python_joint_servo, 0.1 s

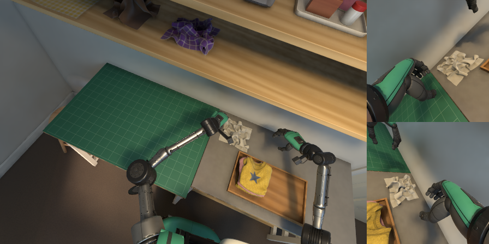R joints 65 33 -25 81 61 -74 -13, 665 -207 208, 19 13 -97, 81 54 23, 50, tips 15 15 124, 21 79 125, 4 79 125, -12 80 122, -27 82 109. L joints 82 36 -62 86 57 -61 24, 667 100 186, 19 -9 -98, -90 38 -21, 50, tips 15 -14 124, 21 -79 126, 4 -79 125, -13 -80 121, -27 -82 109. Torso joints 229. Base. Camera 161 253 1007, 49 4 -87, 28 -95 12
right.servo_j([1.129, 0.583, -0.439, 1.422, 1.064, -1.295, -0.222])
right.gripper.move(0.050)
right.move_thumb(0.015, 0.015, 0.124)
right.move_index(0.021, 0.079, 0.125)
right.move_middle(0.004, 0.079, 0.125)
right.move_ring(-0.012, 0.080, 0.122)
right.move_little(-0.027, 0.082, 0.109)
left.servo_j([1.423, 0.633, -1.077, 1.505, 0.991, -1.058, 0.414])
left.gripper.move(0.050)
left.move_thumb(0.015, -0.014, 0.124)
left.move_index(0.021, -0.079, 0.126)
left.move_middle(0.004, -0.079, 0.125)
left.move_ring(-0.013, -0.080, 0.121)
left.move_little(-0.027, -0.082, 0.109)
torso.move(0.229)
base.move(0.000, 0.000, 0.000)

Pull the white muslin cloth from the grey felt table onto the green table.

right.servo_j([1.140, 0.558, -0.452, 1.390, 1.082, -1.298, -0.264])
right.gripper.move(0.049)
right.move_index(0.021, 0.078, 0.125)
right.move_ring(-0.013, 0.080, 0.122)
right.move_little(-0.027, 0.081, 0.109)
left.servo_j([1.425, 0.603, -1.081, 1.466, 1.012, -1.048, 0.366])
left.gripper.move(0.049)
left.move_thumb(0.015, -0.015, 0.124)
left.move_index(0.021, -0.078, 0.126)
left.move_ring(-0.013, -0.079, 0.121)
left.move_little(-0.027, -0.081, 0.109)
